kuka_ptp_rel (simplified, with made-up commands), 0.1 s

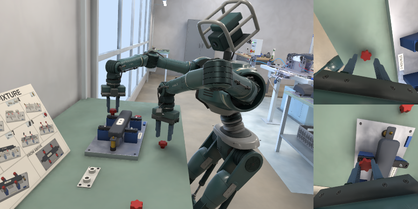R joints 101 11 -104 62 -75 85 134, 564 -53 110, 0 0 -100, -100 -10 0, 29. L joints 114 41 -121 126 97 -68 122, 353 150 57, 0 0 -100, 69 -72 0, 49. Torso joints 357. Base. Camera 622 1113 482, -22 -94 -28, -98 21 7

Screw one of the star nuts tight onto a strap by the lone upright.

R: PTP_REL {A1 0.61, A2 -0.19, A3 -1.31, A4 0.01, A5 1.14, A6 -0.74, A7 2.07}
R: GRIP(0.1)
L: PTP_REL {A1 -0.08, A2 -0.01, A3 -0.05, A4 -0.01, A5 -0.10, A6 0.07, A7 0.02}
